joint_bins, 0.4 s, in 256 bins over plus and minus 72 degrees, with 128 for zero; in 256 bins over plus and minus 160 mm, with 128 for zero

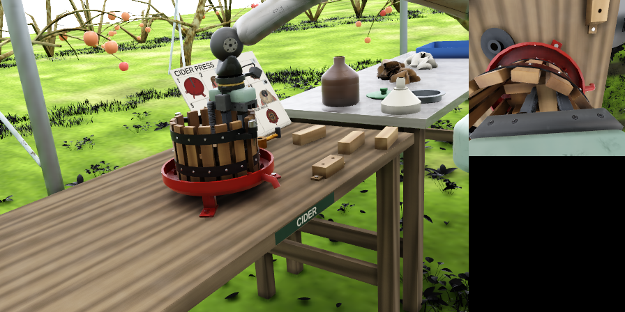R joints 6 66 54 77 126 -65 -35, 613 253 129, -1 0 -100, -100 0 1, 35. Torso joints 559. Base. Camera -138 1097 445, 64 -71 -30, -76 -64 -10

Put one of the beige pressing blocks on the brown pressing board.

128 127 128 128 128 127 128 1 128 128 128 128
